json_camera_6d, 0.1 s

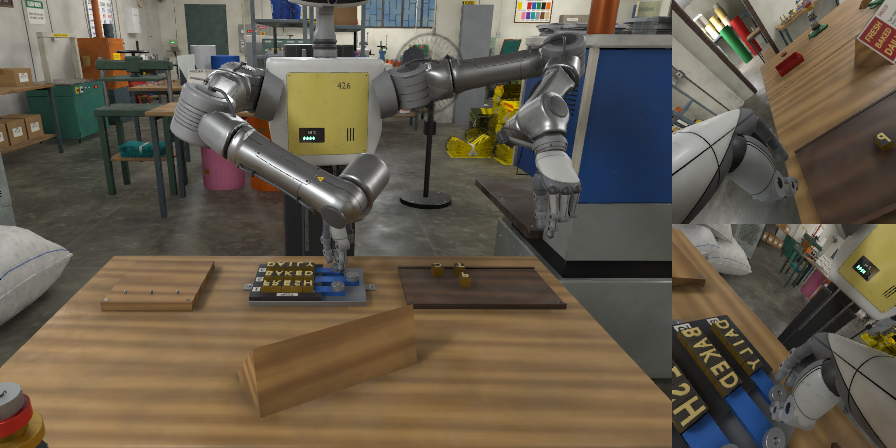R 2 77 1065, 1 93 36, -31 -34 89, 28, tips 15 29 134, 26 73 135, 7 74 135, -11 46 64. L 417 5 1009, -1 94 34, -6 -34 94, 14, tips 15 -29 134, 16 -73 136, 7 -47 80, -11 -43 71. Base. Camera 478, 0 -94 -34
{"right": {"position": [0.002, 0.077, 1.065], "rotation": [-0.952, 0.121, -0.283, -0.307, -0.344, 0.887], "gripper": 0.028, "thumb": [0.015, 0.029, 0.134], "index": [0.026, 0.073, 0.135], "middle": [0.007, 0.074, 0.135], "ring": [-0.011, 0.046, 0.064]}, "left": {"position": [0.417, 0.005, 1.009], "rotation": [-0.998, 0.013, -0.059, -0.060, -0.336, 0.940], "gripper": 0.014, "thumb": [0.015, -0.029, 0.134], "index": [0.016, -0.073, 0.136], "middle": [0.007, -0.047, 0.080], "ring": [-0.011, -0.043, 0.071]}, "base": [0.000, 0.000, 0.000]}

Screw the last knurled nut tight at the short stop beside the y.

{"right": {"position": [0.003, 0.078, 1.064], "rotation": [-0.673, 0.245, -0.697, -0.739, -0.247, 0.626], "gripper": 0.029, "thumb": [0.015, 0.028, 0.134], "index": [0.026, 0.074, 0.135], "middle": [0.007, 0.074, 0.135], "ring": [-0.011, 0.044, 0.070]}, "left": {"position": [0.417, 0.005, 1.009], "rotation": [-0.998, 0.013, -0.059, -0.060, -0.336, 0.940], "gripper": 0.014, "thumb": [0.015, -0.029, 0.134], "index": [0.016, -0.072, 0.136], "middle": [0.007, -0.047, 0.080], "ring": [-0.011, -0.043, 0.072]}, "base": [0.000, 0.000, 0.000]}
